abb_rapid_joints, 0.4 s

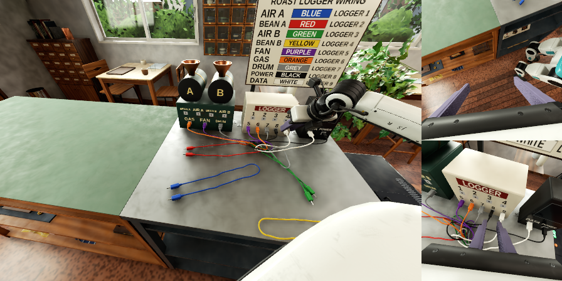R joints 115 105 -109 118 -118 69 42, 429 -565 947, 54 -27 -80, -44 -90 0, 28. L joints 94 97 -69 121 -70 98 -22, 327 392 1021, 16 -20 -97, -77 -64 0, 128. Torso joints 324. Base. Head -29 40. Camera 144 -41 1302, 67 -37 -64, -49 -87 0
T_ROB_R: MoveAbsJ [115.4,105.4,-109.5,117.8,-117.8,69.1,42.4], vmax, fine, tool0;
T_ROB_R: g_MoveTo 27.8;
T_ROB_L: MoveAbsJ [94.4,97.1,-68.7,121.3,-70.3,98.2,-21.9], vmax, fine, tool0;
T_ROB_L: g_MoveTo 128.0;
Set_torso [323.7];
Set_base [0.0,0.0,0.0];
Set_head [-29.0,40.1];

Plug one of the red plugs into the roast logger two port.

T_ROB_R: MoveAbsJ [113.8,102.2,-106.5,120.7,-108.0,66.7,29.7], vmax, fine, tool0;
T_ROB_R: g_MoveTo 24.8;
Set_base [-0.1,0.0,0.0];
